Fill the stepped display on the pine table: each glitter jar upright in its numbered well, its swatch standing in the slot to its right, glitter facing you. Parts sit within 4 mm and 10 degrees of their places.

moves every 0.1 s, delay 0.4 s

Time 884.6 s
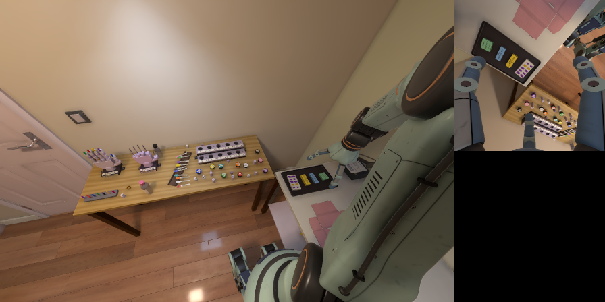C550 R603635341500600500405500470142t500418647i571541647m429541647e563514289

hold
B505502500
B517505500
B533510501
B545514501
B548515501
B542513500
B530509500
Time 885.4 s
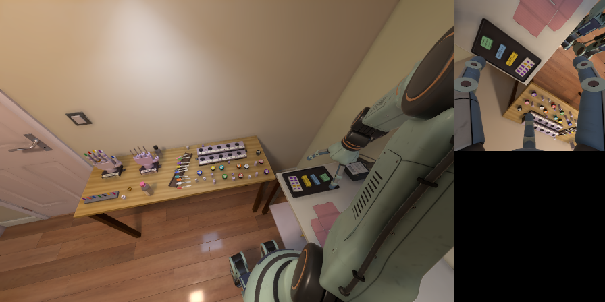C550 R603635341499600500405499470142t500418647i571541647m429541647e562515291

B513504500
hold
hold
hold
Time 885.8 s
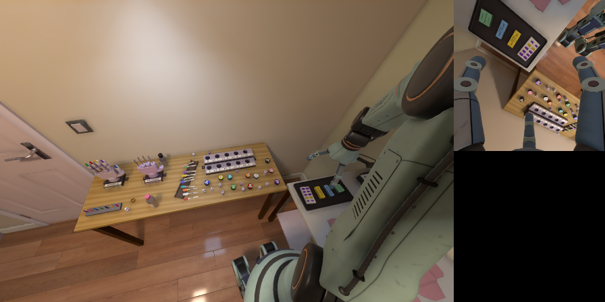C550 R603635340500600500405500470142t500418647i571541647m429541647e564514289

hold
hold
hold
hold
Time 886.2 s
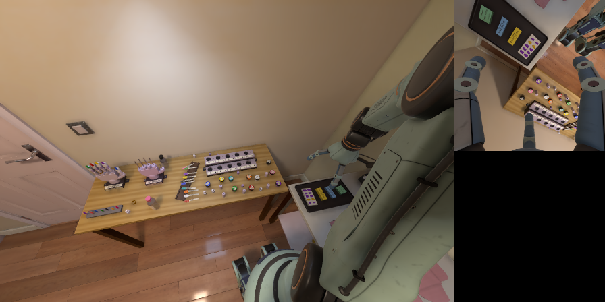C550 R603635341500600500405500470142t500418647i571541647m429541647e563515290

R500495500
R498490502t500505500i495497500m505497500
R494486507500502500500t500512500i490494500m510494500
R489485514500504500500i490494500m510494500
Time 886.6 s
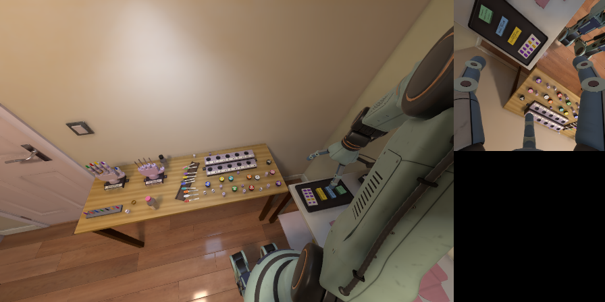C550 R603635341500600500405500470142t500418647i571541647m429541647e563514290

R484491521500510500500t500509499i491495499m509495499
R480499527500517500500t500506500i491495500m509495500
R480506528500522500500t500506500i490495500m510495500
R480511527500524500500t500506500i490494500m510494500
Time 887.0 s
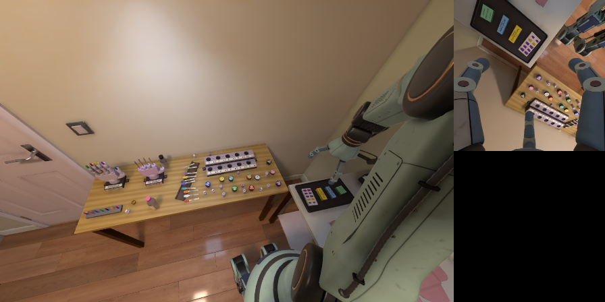C550 R600630344500600500404500472126t500429647i562535647m438535647e561513288

R480514526501525501500t500507500i490494500m510494500
R480516525501526501500t500508500i490494500m510494500
R481518524500527500500t500508500i490494500m510494500
R482519524500527500500t500508500i490494500m510494500
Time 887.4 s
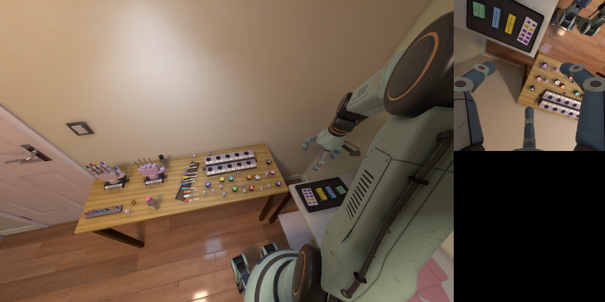C550 R592632355500600499400500502104t500436647i550529647m450529647e560516294

R483519524501526500500t500508500i490494500m510494500
R482520523501526500500t500509500i489494500m511494500
R483521522501526500500t500511500i489494500m511494500
R483522522501526500500t500512500i495497500m505497500
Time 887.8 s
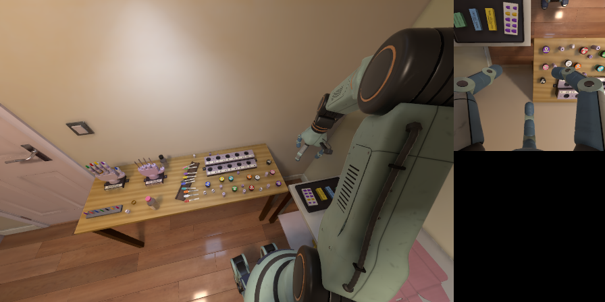C550 R583639366500600499409500541080t500446647i539522647m461522647e559522303

R483522522501526501500t500512500i496497500m504498500
R484523522501526501500t500512500i498499500m502499500
R485523521500526500500t500505498i491495497m509495497
R484524520500525500500t500504500i499500500m501499500
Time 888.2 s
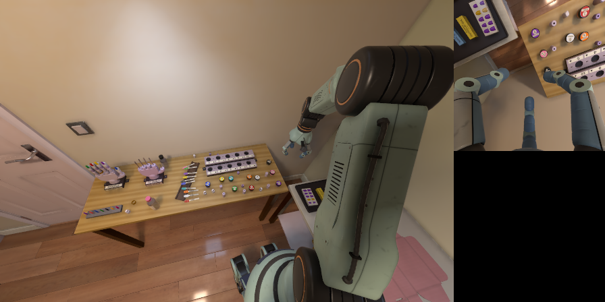C550 R576648376500600500431500573054t500459647i527516647m473516647e557529312

R485525519501521500500t500505499i493496498m507496498
R486526517501516500500t500511497i489493495m511493495
R491521512500509500500t500501501i503502501m497502501
R494515508500504500500i507504502
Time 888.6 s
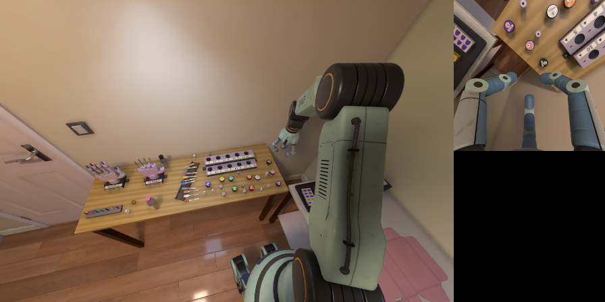C550 R568658385500600499464501593039t500469646i522513646m478513646e555539321

R497507504t500495502
Rm496502501
hold
hold
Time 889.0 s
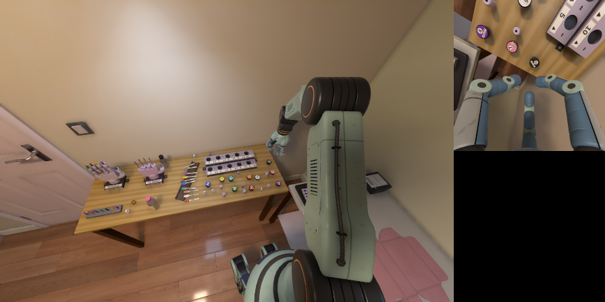C550 R564667390500600499479501598035t500473646i521512646m479512646e554547326

R500504500
R499509500
R498517501
R497522502
R496526501
